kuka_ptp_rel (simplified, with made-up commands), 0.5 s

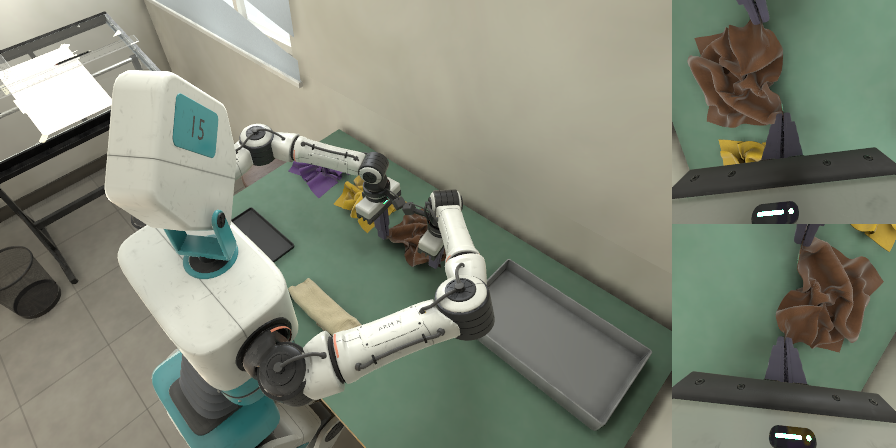R joints 105 30 -114 81 -76 71 -52, 557 -166 58, 9 6 -99, 98 16 10, 3. L joints 94 10 -97 73 93 -80 -23, 534 2 58, 9 -5 -99, -99 -7 -8, 2. Torso joints 274. Base. Camera -42 -532 1025, 40 52 -76, 74 -67 -7

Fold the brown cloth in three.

R: PTP_REL {A1 7.88, A2 5.83, A3 0.45, A4 11.19, A5 -2.90, A6 1.77, A7 9.49}
R: GRIP(3.7)
L: PTP_REL {A1 6.17, A2 1.80, A3 1.67, A4 7.65, A5 -0.68, A6 -2.98, A7 4.33}
L: GRIP(3.4)
SET_torso({t1 -1.6})
